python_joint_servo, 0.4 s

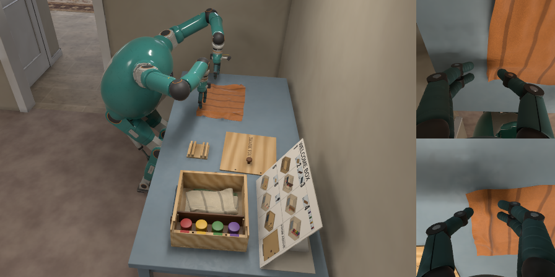R joints 125 80 -77 136 105 -85 -5, 372 -172 61, 0 0 -100, 3 100 0, 42, tips 0 -31 145, 12 29 147, -12 29 146. L joints 133 72 -85 124 -72 85 -10, 416 143 77, -1 3 -100, 0 -100 -3, 41, tips 0 30 146, 12 -29 147, -12 -29 147. Torso joints 327. Base. Camera 570 -1727 1090, -8 77 -63, 99 13 4
right.servo_j([2.173, 1.397, -1.343, 2.376, 1.839, -1.490, -0.083])
right.gripper.move(0.042)
right.move_thumb(0.000, -0.031, 0.145)
right.move_index(0.012, 0.029, 0.147)
right.move_middle(-0.012, 0.029, 0.146)
left.servo_j([2.323, 1.250, -1.490, 2.163, -1.255, 1.489, -0.181])
left.gripper.move(0.041)
left.move_thumb(0.000, 0.030, 0.146)
left.move_index(0.012, -0.029, 0.147)
left.move_middle(-0.012, -0.029, 0.147)
torso.move(0.327)
base.move(0.000, 0.000, 0.000)

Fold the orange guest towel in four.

right.servo_j([2.267, 1.272, -1.329, 2.315, 1.905, -1.521, 0.002])
right.move_index(0.012, 0.029, 0.146)
left.servo_j([2.357, 1.096, -1.494, 1.871, -1.223, 1.550, -0.316])
left.gripper.move(0.042)
